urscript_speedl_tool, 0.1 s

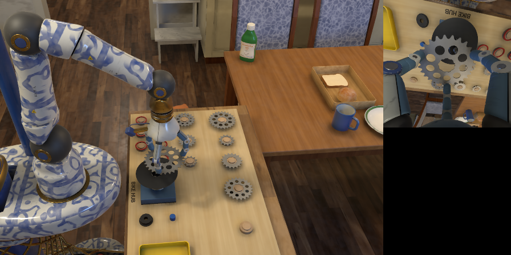R -68 809 795, 1 100 -1, 25 0 97, 94, tips 0 -54 147, 48 27 147, -47 27 147. Base. Camera 995, 1 66 75, 100 -1 0

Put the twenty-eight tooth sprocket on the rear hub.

speedl(in_tool([0.073, 0.018, 0.079, 0.00, 0.00, 0.00]), a=5)
rq_move(114)
set_thumb([0.000, 0.000, 0.000])
set_index([0.000, 0.000, 0.000])
set_middle([0.000, 0.000, 0.000])
set_base([0.000, 0.000, 0.00])
